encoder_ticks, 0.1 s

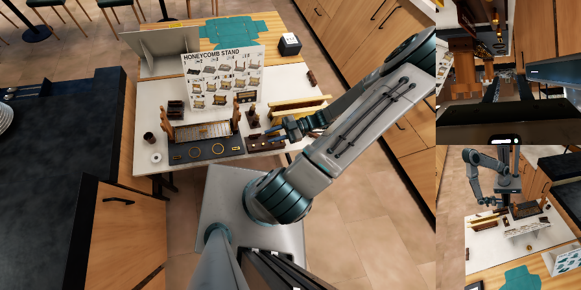R joints 39 50 8 122 33 73 11, 336 -19 962, -30 89 -35, -95 -32 0, 34. Torso joints 610. Base. Head 8 66. Camera -18 158 1598, 40 6 -91, 14 -99 0
2495,2612,2140,3432,2426,2883,2170,34,610,0,0,2048,2139,2798

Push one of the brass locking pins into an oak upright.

2527,2683,2116,3321,2400,2955,2173,34,610,0,0,2048,2137,2796
